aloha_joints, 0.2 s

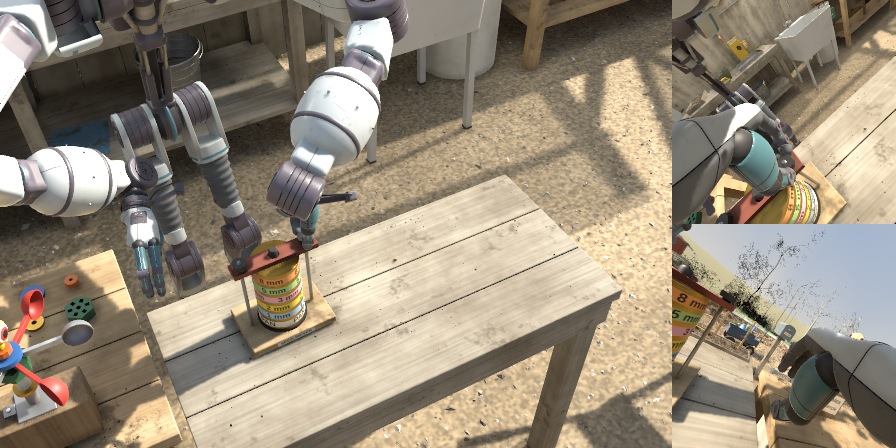R joints 99 46 -147 136 -13 -110 138, 501 -271 931, 56 -23 -80, 74 -30 61, 50, tips 21 23 153, 33 93 155, 9 93 154. L joints 103 17 -107 78 118 -102 -141, 634 24 1018, 1 -1 -100, 94 -35 2, 23, tips 23 -35 153, 34 -78 153, 9 -79 153. Torso joints 547. Base. Camera 1568 -449 2088, -61 36 -71, 55 83 -5
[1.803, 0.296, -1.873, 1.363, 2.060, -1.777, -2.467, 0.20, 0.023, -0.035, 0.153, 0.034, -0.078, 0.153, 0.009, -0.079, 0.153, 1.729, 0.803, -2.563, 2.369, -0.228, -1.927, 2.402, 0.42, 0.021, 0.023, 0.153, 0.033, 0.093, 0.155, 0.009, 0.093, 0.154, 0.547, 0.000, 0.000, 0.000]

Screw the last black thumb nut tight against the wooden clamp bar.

[1.808, 0.284, -1.878, 1.372, 2.037, -1.801, -2.500, 0.20, 0.022, -0.035, 0.153, 0.034, -0.078, 0.153, 0.009, -0.081, 0.153, 1.731, 0.804, -2.563, 2.371, -0.230, -1.927, 2.402, 0.42, 0.021, 0.023, 0.154, 0.033, 0.093, 0.155, 0.009, 0.094, 0.155, 0.547, 0.000, 0.000, 0.000]
